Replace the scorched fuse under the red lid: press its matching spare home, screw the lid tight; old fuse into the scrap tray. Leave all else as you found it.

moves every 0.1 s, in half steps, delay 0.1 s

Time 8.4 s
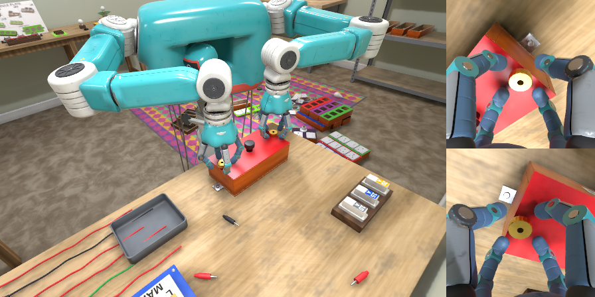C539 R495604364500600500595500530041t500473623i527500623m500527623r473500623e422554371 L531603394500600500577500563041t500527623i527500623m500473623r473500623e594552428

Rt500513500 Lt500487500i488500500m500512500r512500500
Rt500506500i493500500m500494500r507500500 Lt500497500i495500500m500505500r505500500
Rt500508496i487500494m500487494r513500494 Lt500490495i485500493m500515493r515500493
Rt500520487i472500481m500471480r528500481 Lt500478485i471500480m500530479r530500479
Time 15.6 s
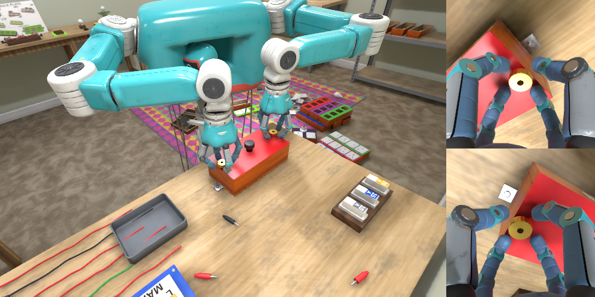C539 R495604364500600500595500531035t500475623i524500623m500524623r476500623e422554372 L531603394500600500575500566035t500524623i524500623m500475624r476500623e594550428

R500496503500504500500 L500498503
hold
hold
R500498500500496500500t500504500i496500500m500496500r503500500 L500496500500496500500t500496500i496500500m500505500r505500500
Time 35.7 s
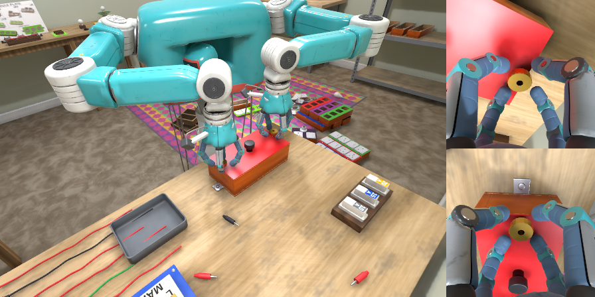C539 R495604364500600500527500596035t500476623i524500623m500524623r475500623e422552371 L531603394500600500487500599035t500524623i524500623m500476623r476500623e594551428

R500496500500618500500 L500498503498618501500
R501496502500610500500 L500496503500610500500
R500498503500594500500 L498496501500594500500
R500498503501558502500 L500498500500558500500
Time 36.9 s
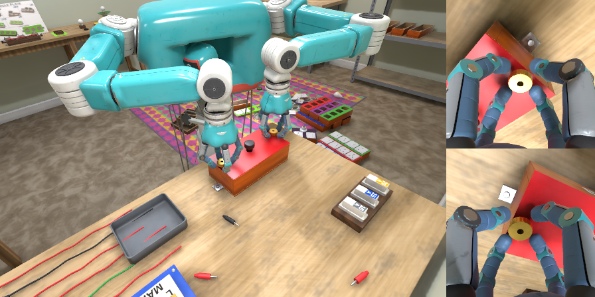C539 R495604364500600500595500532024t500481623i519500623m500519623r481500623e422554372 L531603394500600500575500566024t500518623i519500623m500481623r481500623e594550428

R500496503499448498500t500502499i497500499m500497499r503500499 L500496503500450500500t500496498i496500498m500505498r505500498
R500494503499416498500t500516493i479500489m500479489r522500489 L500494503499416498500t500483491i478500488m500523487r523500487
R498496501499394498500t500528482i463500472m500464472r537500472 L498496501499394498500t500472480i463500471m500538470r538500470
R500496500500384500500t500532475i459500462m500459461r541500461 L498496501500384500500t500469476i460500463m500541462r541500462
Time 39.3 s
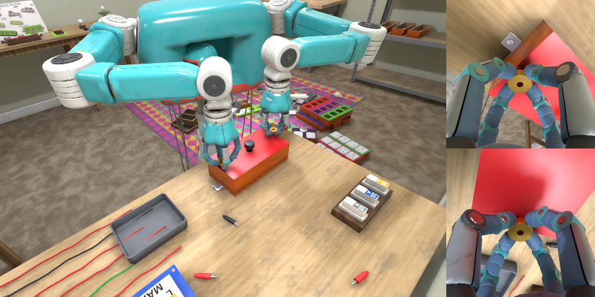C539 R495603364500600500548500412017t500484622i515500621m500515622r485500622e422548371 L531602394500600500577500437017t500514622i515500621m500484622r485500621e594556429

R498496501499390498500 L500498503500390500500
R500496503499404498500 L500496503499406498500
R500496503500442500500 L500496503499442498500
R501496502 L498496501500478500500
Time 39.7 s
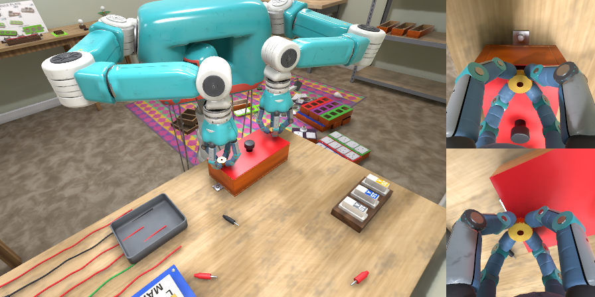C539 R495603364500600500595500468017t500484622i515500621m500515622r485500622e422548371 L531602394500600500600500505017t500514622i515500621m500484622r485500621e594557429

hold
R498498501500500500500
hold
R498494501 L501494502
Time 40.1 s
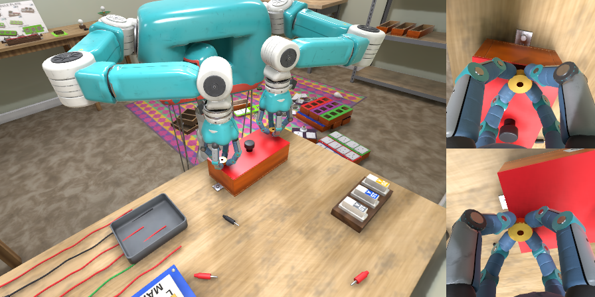C539 R495603364500600500596500471017t500484622i515500621m500515622r485500622e422548371 L531602394500600500600500510017t500514622i515500621m500484622r485500621e593557429

R500482500500502500500 L501482502
R498470497500506500500 L504470505500498500500
R484472485500510500500 L517472520500496500500
R468482467500512500500 L536482535500496500500
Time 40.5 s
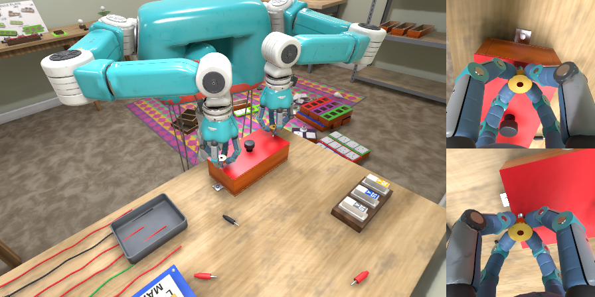C539 R494599363500600500595500469017t500484622i515500621m500515622r485500622e421546371 L531598395500600500599500511017t500514622i515500621m500484622r485500621e595555430

R452494446500516500500 L558494552500494500500
R443510433500520500500 L570506560500492500500
R451546444498524501500 L559540553500490500500
R469576465498524501500 L539574536500490500500
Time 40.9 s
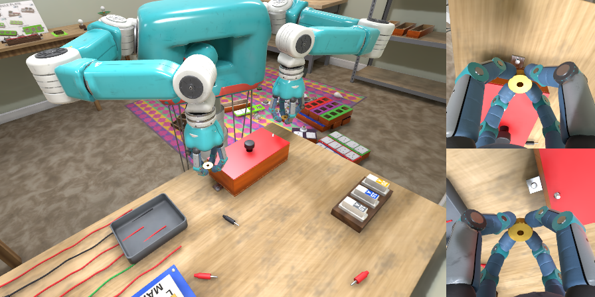C539 R484600351500600500590500456017t500484622i515500621m500515622r485500622e413548371 L544599405500600500599500516017t500514622i515500621m500484622r485500621e608557442

R486582485500520500500 L519582519502494499500
R496564498500514500500 L506568505502496499500
R500544503498508501500 L500546503500496500500
R500528503499506498500 L500530503
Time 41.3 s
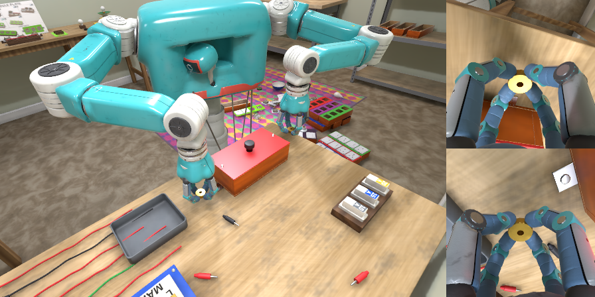C539 R481617348499600501583501445017t500484622i515500621m500515622r485500622e413555372 L548615408500600501598500520017t500514622i515500621m500484622r485500621e609565446

R500518503499504498500 L500520503
R498514501 L498514501
R500508503500502500500 L498508501500498500500
hold
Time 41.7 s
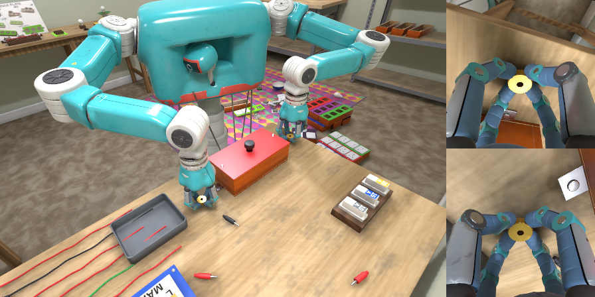C539 R481621348500600500582500443017t500484622i515500621m500515622r485500621e413557372 L548620408500600500598500521017t500514622i515500621m500484622r485500621e609567447

hold
hold
Rt500517490i476500485m500475484r524500485 Lt500483490i476500485m500525484r524500485
R498496501t500500501i499500500m500499500r501500500 L498494501t500501500i499500500m500501500r501500500
R500494500t500499500i501500500m500501500r499500500 L498492501t500501500i501500500m500499500r499500500
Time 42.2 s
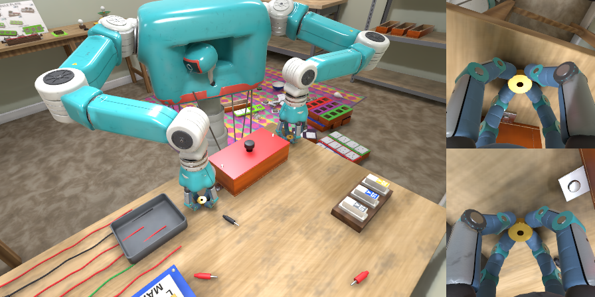C539 R481621348500600500582500442018t500484622i516500622m500515622r484500622e413557372 L548620408500600500598500522018t500515622i516500621m500484622r484500622e609567447

R500492500t500498500i502500500m500502500r498500500 L500490500t500502500i502500500m500498500r498500500
R500480503500510500500t500497499i503500500m500503500r497500500 L501474502500502500500t500503499i503500499m500497499r498500499
R500466503500524500500t500494500i506500500m500507500r494500500 L500452503t500508500i508500500m500492500r492500500
R501462502500552500500t500493500i507500500m500507500r494500500 L498422501500506500500t500511501i511500501m500490501r489500501
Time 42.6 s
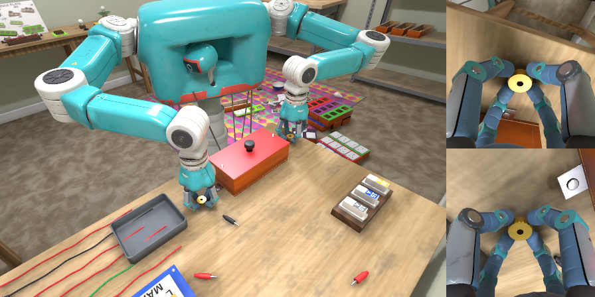C539 R481619348500600500579500438025t500480622i519500622m500519623r481500622e412555372 L548616408500600500598500521025t500519622i519500622m500480622r481500622e609564446

R500468500500578500500t500496501 L496402498500512500500i509500501m500492501r491500501
R498474501500596500500i503500501r497500501 L475400479500516500500i505500501
R498476501501608502500 L448414457500520500500
R498476501501614502500 L421448434500520500500r499500500
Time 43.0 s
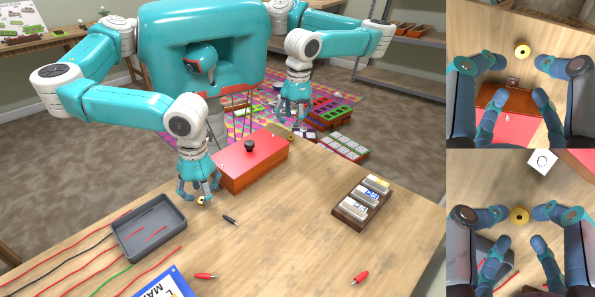C539 R481613348500600500530500405036t500475623i525500623m500525623r475500623e412553371 L544597405500600500599500512043t500528623i528500623m500472623r472500623e605554438

R500474500500614500500t500499500r499500500 L403482420500518500500
R501474502500612500500 L399498418500516500500
R500474503501612502500m500501501 L403498420497516500500
R497474502501612502500 L420500432497514500500
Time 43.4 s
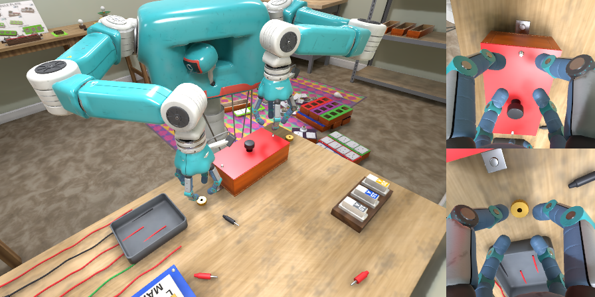C539 R481608348500600500449500414037t500474623i525500623m500525623r474500623e412551371 L524593388500600501600500498044t500529623i529500623m500471623r471500623e583552422

R498474501500614500500 L437506449498510501500
R498476501498614501500 L463518470498506501500
R497478502500614503500 L483528488
R496478501500612500500 L496532498
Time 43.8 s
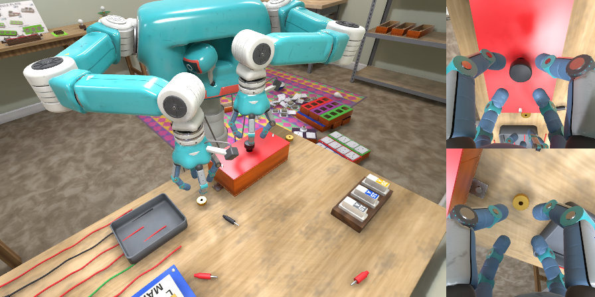C539 R481603348500600500402500480039t500474623i525500623m500526624r474500623e412550371 L513596379500600500600500492044t500529623i529500623m500471623r471500623e573553417

R493478500500614500500 L498528501
R491480502500612500500 L500516503
R490482503500612500500
R486484501501614502500
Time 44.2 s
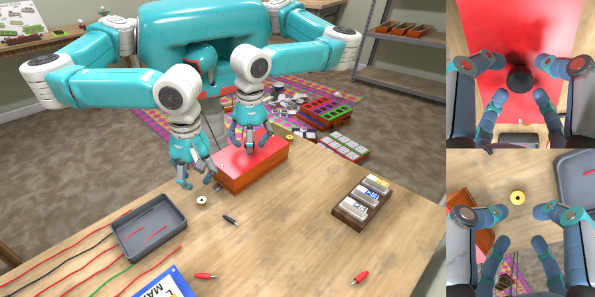C539 R480599348500600500419500559039t500474623i525500623m500526624r474500623e410548371 L512602379500600500600500492044t500529623i529500623m500471623r471500623e573555418

R482488499501612502500
R482490499500600500500
R484492502500584500500
R488492501500562500500
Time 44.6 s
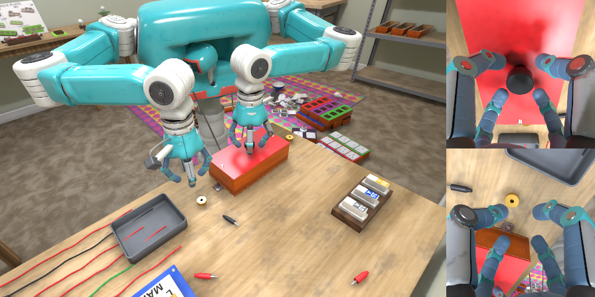C539 R476597347500600500483500599039t500474623i525500623m500526624r474500623e406547372 L512601379500600500600500492044t500529623i529500623m500471623r471500623e573555418

R493494500500540500500
R497496502500520500500
hold
hold
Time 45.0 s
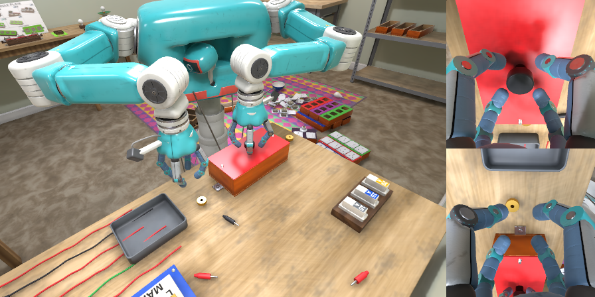C539 R475597348500600500509500600039t500474623i525500623m500526624r474500623e405547372 L512601379500600500600500492044t500529623i529500623m500471623r471500623e573555418

R500498500
hold
Lt500496500i496500500m500504500r504500500
R500496503 Lt500488500i488500500m500512500r512500500
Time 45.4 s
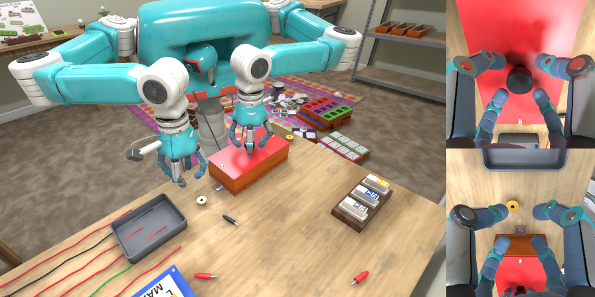C539 R475597347500600500509500600039t500474623i525500623m500526624r474500623e406547372 L512601379500600500600500492043t500528623i528500623m500472623r472500623e573555418

Lt500488500
Lt500493500i493500500m500507500r507500500
Lt500490496i486500494m500514494r514500494
Lt500479487i470500480m500530480r530500480
Lt500470476i460500464m500541463r540500464
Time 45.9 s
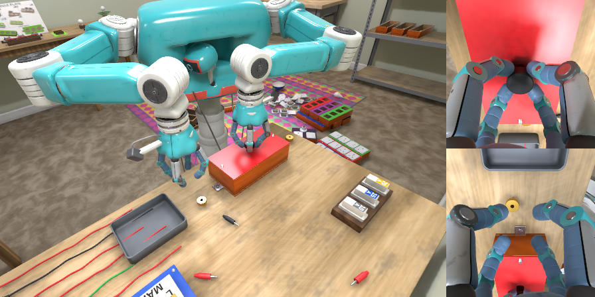C539 R475597347500600500508500600039t500474623i525500623m500526624r474500623e406547372 L512601379500600500600500492022t500517623i517500622m500482623r482500622e573555418

Lt500470476i460500463m500541462r541500463
L498494501r540500464
L498486501
L500474500
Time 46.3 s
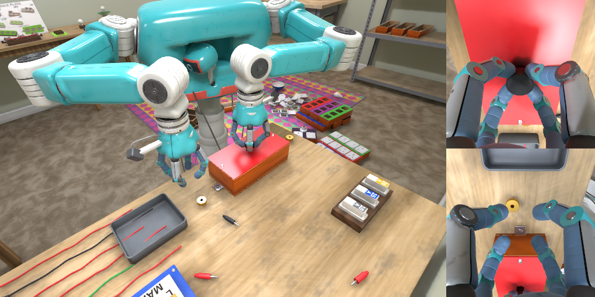C539 R475597347500600500508500600039t500474623i525500623m500526624r474500623e406547372 L512601378500600500600500492020t500516622i517500622m500482622r483500622e573555418

L506460501
L516454498
L549466489
L586484481
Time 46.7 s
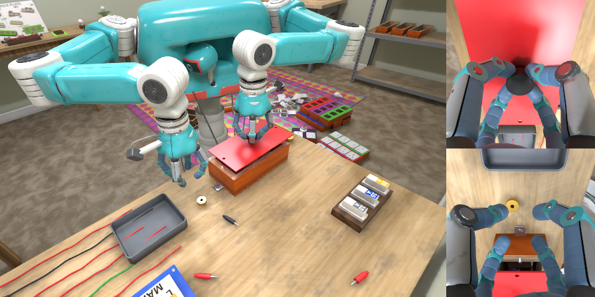C539 R475597347500600500508500600039t500474623i525500623m500526624r474500623e406547372 L517593377500600500600500492020t500516622i517500622m500482622r483500622e576550418

L609496476
R502498503 L620498473
R512498513 L623500471
R529498526 L620508473
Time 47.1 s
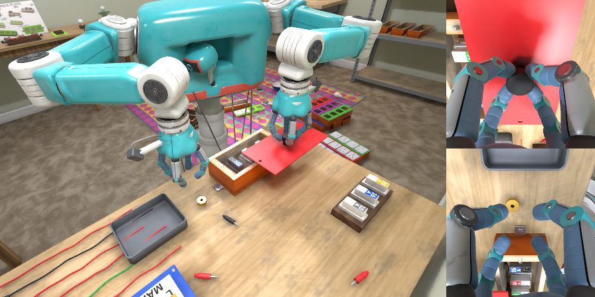C539 R476597348500600500509500600039t500474623i525500623m500526624r474500623e406547372 L542593371500600500600500492020t500516622i517500622m500482622r483500622e590550425

R548498541 L595538480
R563500555 L566568486
R576500566 L534580495
R584500572 L510574500
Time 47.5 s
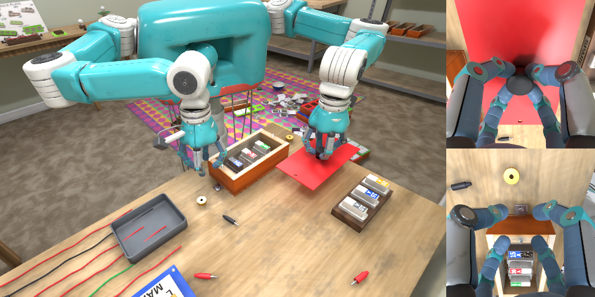C539 R489597359500600500508500600039t500474623i525500623m500526624r474500623e416548371 L558606367500600500600500492020t500516622i517500622m500482622r483500622e595556430

R577500567 L498554501
R562500556 L497534502
R544498539 L497522502
R528498524 L498516501
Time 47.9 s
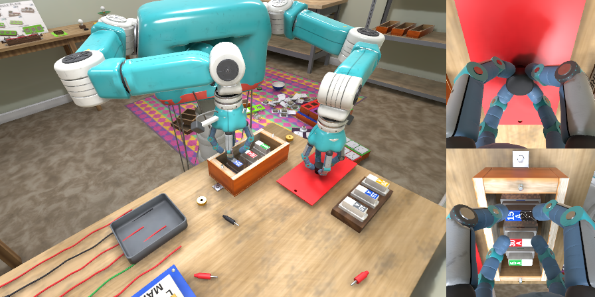C539 R503598371500600500509500600039t500474623i525500623m500526624r474500623e429548372 L557616368500600500600500492020t500516622i517500622m500482622r483500622e595560430

R512498513
R504498505 L500500503
hold
hold
R494510499 Lt500477485i467500476m500534475r533500476
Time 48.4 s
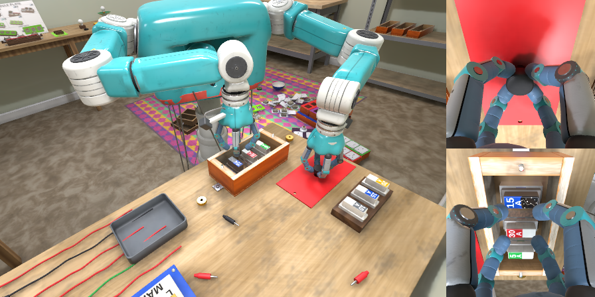C539 R505598372500600500508500600039t500474623i525500623m500526624r474500623e431548372 L557617368500600500600500492020t500516622i517500622m500482622r483500622e594561430

R491524494 L498496501t500491496i487500494m500514494r513500494
R491530494 L498494501t500501500i501500500m500499500r499500500
R495530496 L498488501t500502500i502500500m500498500r498500500
R497530500 L500472500t500503500i502500500m500497500r498500500
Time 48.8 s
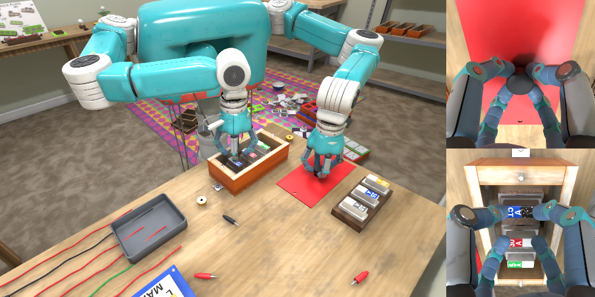C539 R503603371500600500508500600039t500474623i525500623m500526624r474500623e430552372 L557617368500600500600500492024t500518622i519500622m500481623r481500622e594561430

R498530501 L500452500499500498500t500503499i503500499m500497499r497500499
R500526503 L508428497495500496500t500505500i505500500m500496500r495500500
R500520503 L520414487492500493500t500505501i505500501
R500510503 L555434464490500490500t500504501i504500501m500497501r496500501
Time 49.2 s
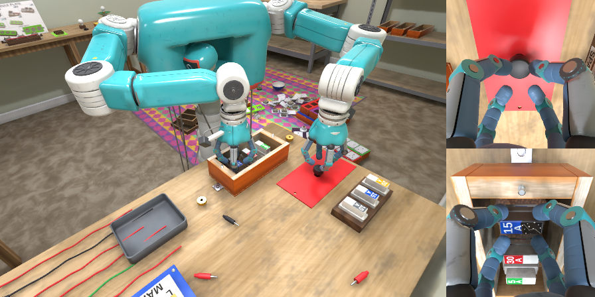C539 R503610371500600500508500600039t500474623i525500623m500526624r474500623e430555373 L559605367502600498600498492032t500522622i522500622m500477622r478500622e596554430

L586466441487500490500
R500498500i501500500 L594490438488500491500
L580494446491500492500
R498496501500502500500 L556496461492500493500t500501500m500499500
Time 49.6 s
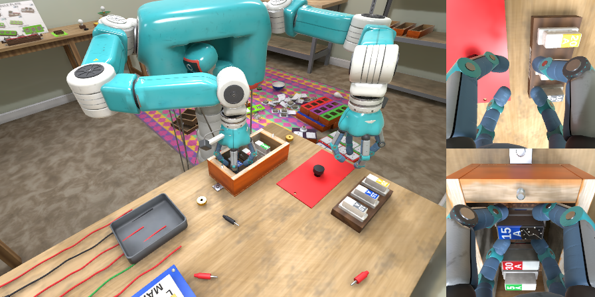C539 R503611371500600500508500600039t500474623i525500623m500526624r474500623e430556373 L576599355508599490599491492037t500525623i525500623m500475623r475500623e594550428

L537496475494500495500
L517498490
hold
hold
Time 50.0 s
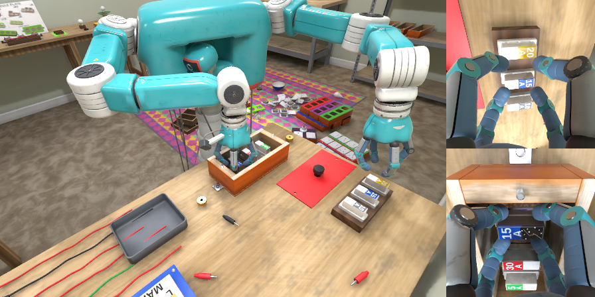C539 R503611371500600500509500600039t500474623i525500623m500526624r474500623e430555373 L582599350511599487599488493038t500526623i525500623m500474623r475500623e593549428

hold
Rt500504500i496500500m500495500r504500500 L489506488500502500500
Rt500512500i489500500m500488500r512500500 L478514474
Rt500509497i487500495m500486495r513500495 L471522464
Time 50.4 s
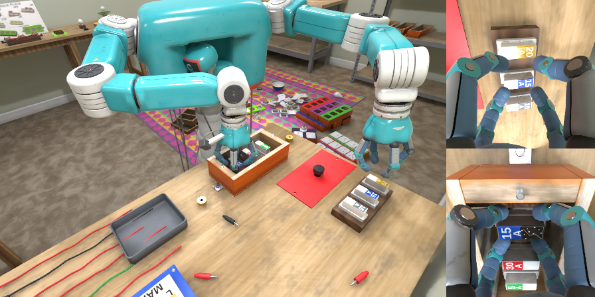C539 R503611371500600500509500600035t500476623i524500623m500524624r476500623e430555373 L581600348511599487599488492038t500526623i525500623m500474623r475500623e590550425

Rt500520489i470500483m500470482r529500483 L471528464499502498500
Rt500527480i462500468m500461467r538500468 L478532477
Rt500522486i468500478m500468477r531500478 L490532490
Rt500520487 L497530500
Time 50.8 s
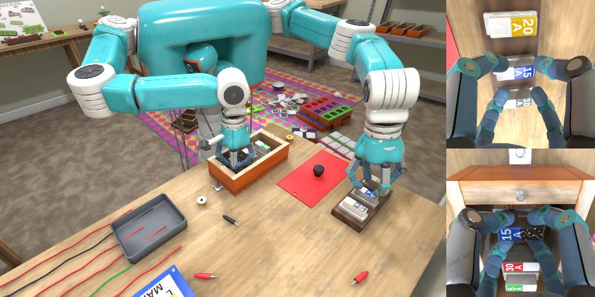C539 R503611371500600500509500600022t500483621i518500622m500518622r482500622e430556373 L576607342511598487599487491038t500526623i525500623m500474623r475500623e581553421

R501492502t500520488 L498524501
R501484502 L498514501
R500472503
R500458503t500523485i465500473m500465473r534500474 L500496503
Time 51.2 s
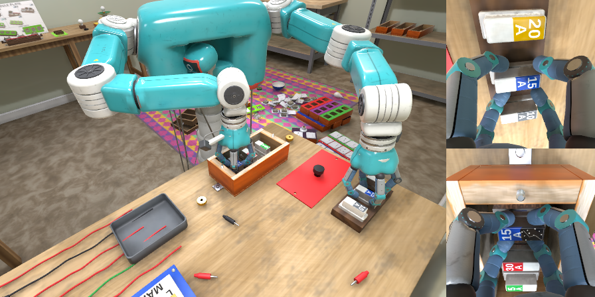C539 R503611371500600500509500600022t500483621i518500622m500518622r482500622e430555373 L576612341512598487599487491038t500526623i525500623m500474623r475500623e580555420

R498452501t500526482i462500468m500462468r537500469
R493444498t500525483i463500470m500463469r537500471
R483430488t500520488i469500478m500469478r531500479
R451446464t500523485i465500473m500465473r534500474
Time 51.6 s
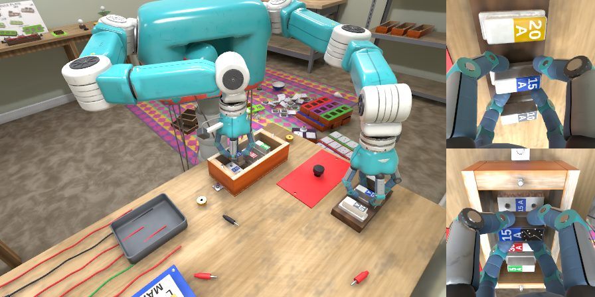C539 R502599370500600500509500600022t500483621i518500622m500518622r482500622e428548372 L576612341511598487599487491038t500526623i525500623m500474623r475500623e580555420

R418472436t500525482i462500468m500462468r537500469
R398492419t500528479i460500463m500460462r540500464
R396498417m500460463
R398498419t500526482i461500467m500461466r538500468
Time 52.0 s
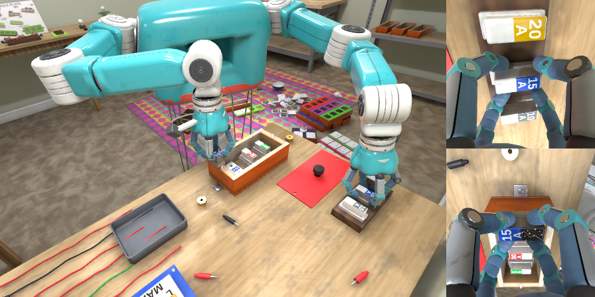C539 R485594356500600500509500600021t500483621i518500622m500518622r482500622e411546371 L576612341511598487599487491038t500526623i525500623m500474623r475500623e580555420

R396498420t500520488i467500476m500467476r532500477
R398498419t500519489i468500478m500469477r531500479
R402502421
R420520440
